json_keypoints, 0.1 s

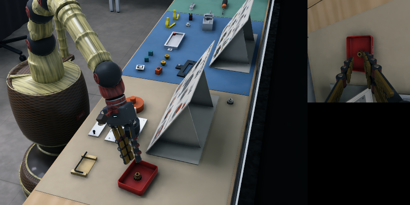R 772 -360 86, 38 -18 -91, -93 -8 -37, 26. Base. Camera 1272 -1043 933, -42 68 -60, 86 51 -2
{"arm": {"points": [726.1, -338.9, 194.9, 792.9, -358.6, 94.5, 750.1, -362.3, 77.4]}, "base": [0.0, 0.0, 0.000]}

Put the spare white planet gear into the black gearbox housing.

{"arm": {"points": [725.9, -339.1, 206.4, 792.6, -358.8, 105.9, 749.9, -362.4, 88.9]}}
